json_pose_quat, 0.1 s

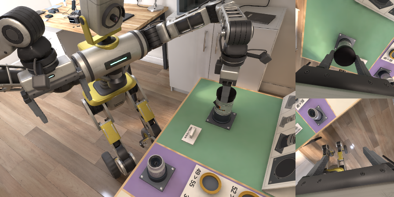R 315 -252 1055, 0 0 -100, 0 -100 0, 110. L 472 207 930, 0 0 -100, 49 -87 0, 62. Base. Camera 751 -255 1376, -65 37 -66, 58 81 -12
{"right": {"position": [0.315, -0.252, 1.055], "rotation": [0.001, -1.000, 0.000, 0.000], "gripper": 0.110}, "left": {"position": [0.472, 0.207, 0.930], "rotation": [0.001, -0.967, -0.254, 0.000], "gripper": 0.062}, "base": [0.000, 0.000, 0.000]}

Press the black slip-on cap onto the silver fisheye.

{"left": {"position": [0.472, 0.207, 0.920], "rotation": [0.000, -0.967, -0.253, 0.000], "gripper": 0.046}}
